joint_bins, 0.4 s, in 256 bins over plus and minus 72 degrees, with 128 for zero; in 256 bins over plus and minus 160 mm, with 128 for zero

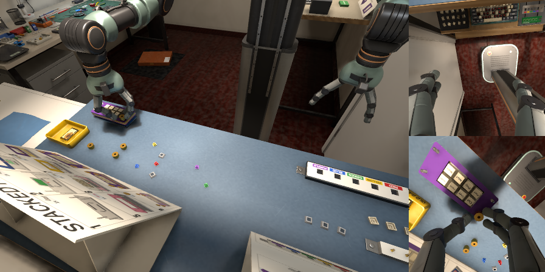R joints -1 22 95 22 -94 -131, 413 -357 53, 0 0 -100, -68 74 0, 20, tips 0 -19 146, 12 18 147, -12 18 146. L joints -46 12 132 9 -85 90, 173 263 62, -1 -1 -100, -13 -99 1, 126, tips 0 75 145, 12 -74 147, -12 -74 147. Torso joints 902. Base. Camera 749 74 471, -61 -27 -75, -37 93 -3

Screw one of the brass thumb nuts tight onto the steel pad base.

128 127 126 127 129 122 40 128 128 128 128 128 128 128 128 128 128 128 128 128 128 128 255 128 128 128 128 128 128 128 128 128 128 128 128 128
